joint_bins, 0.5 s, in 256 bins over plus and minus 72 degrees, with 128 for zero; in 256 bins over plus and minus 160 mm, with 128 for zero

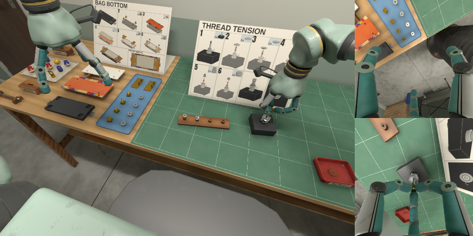R joints 105 25 -114 81 -100 90 -108, 572 -153 905, 0 0 -100, 67 -74 0, 10, tips 0 -13 132, 11 6 132, -12 7 132. L joints 126 71 -97 116 -121 139 -95, 360 379 1070, 0 0 -100, 0 -100 0, 142, tips 0 82 147, 71 -41 147, -71 -41 147. Torso joints 301. Base. Camera 99 26 1331, 60 20 -77, 32 -95 0

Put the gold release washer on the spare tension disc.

126 128 128 128 127 126 130 0 128 128 128 128 127 128 129 128 127 128 128 128 128 128 128 128 255 128 128 128 128 128 128 128 128 128 128 128 128 128
